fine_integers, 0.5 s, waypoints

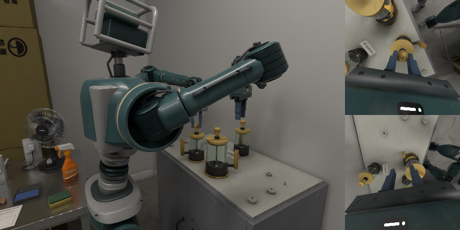R 486 -108 282, 0 0 -100, -93 -36 0, 37. L 418 109 197, -4 -12 -99, -73 68 -5, 26. Base. Camera -146 -695 487, 46 86 -23, 88 -48 -2
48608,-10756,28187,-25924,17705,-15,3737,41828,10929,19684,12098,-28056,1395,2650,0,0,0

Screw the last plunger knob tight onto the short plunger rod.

48674,-10754,28158,-25926,17708,-6,3737,41865,11169,19362,-4559,-30927,1797,17,-12,-6,-1
